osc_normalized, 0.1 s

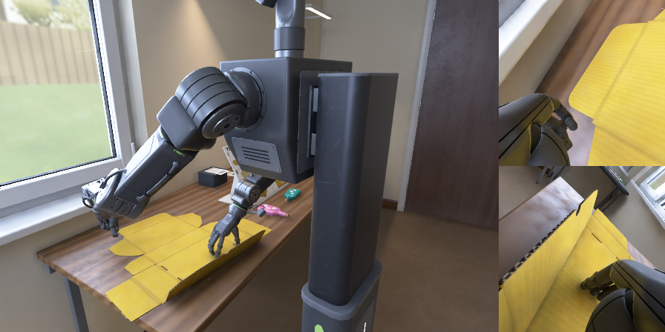R 296 -27 13, 6 0 -100, 11 99 1, 81, tips 12 -8 104, 17 84 106, 1 87 104, -11 86 102, -23 84 88. L 617 184 40, -20 0 -98, -88 44 18, 31, tips 12 -9 91, 13 -69 91, 5 -37 62, -8 -33 56, -18 -33 50. Base. Camera -310 551 552, 63 -72 -29, -76 -65 -1

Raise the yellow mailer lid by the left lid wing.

[0.001, -0.002, 0.000, 0.000, 0.000, 0.000, -0.95, 0.000, 0.000, 0.000, 0.002, 0.009, -0.003, 0.009, 0.001, 0.007, 0.000, 0.000, 0.000, 0.000, 0.000, 0.000, 0.000, -0.002, -0.004, 0.000, 0.000, 0.000, 0.23, 0.000, 0.000, 0.000, 0.000, 0.000, 0.000, 0.000, 0.000, 0.000, 0.000, 0.000, 0.000, 0.000, 0.000, 0.000, 0.000, 0.000, 0.000]
